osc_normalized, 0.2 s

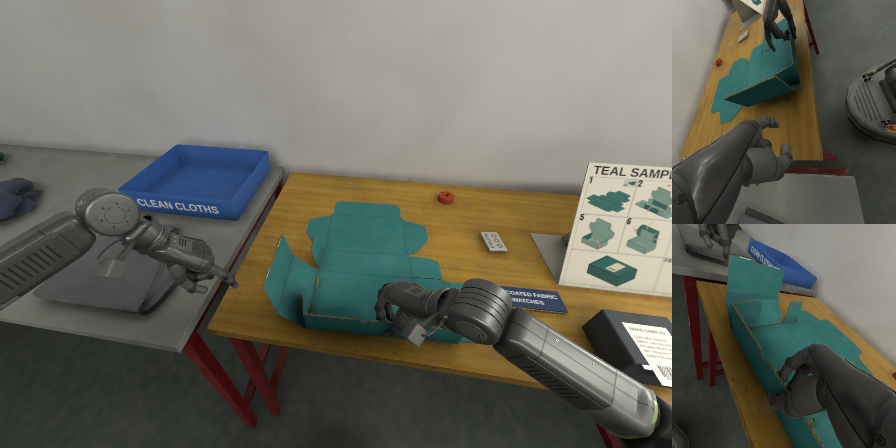R 413 -50 44, -5 21 -98, 81 59 8, 0, tips 22 30 126, 23 46 119, 6 34 104, -13 104 122, -28 101 104. L 407 351 103, -9 20 -98, -43 87 22, 1, tips 28 -64 109, 24 -124 114, 6 -36 85, -10 -33 79, -20 -33 71. Base. Head 7 38. Camera 107 13 585, 74 10 -66, 13 -99 -1

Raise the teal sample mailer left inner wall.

[0.000, 0.000, 0.000, 0.000, 0.000, 0.000, 0.99, 0.000, 0.000, 0.000, 0.000, 0.000, 0.000, 0.000, 0.000, 0.000, 0.000, 0.000, 0.000, 0.000, 0.000, 0.000, -0.013, -0.091, 0.234, -0.009, 0.009, 0.114, 0.18, -0.022, 0.066, 0.016, 0.001, 0.076, 0.007, -0.003, -0.091, 0.088, -0.008, -0.112, 0.097, -0.036, -0.159, 0.100, 0.000, 0.000, 0.000, 0.000, 0.000]
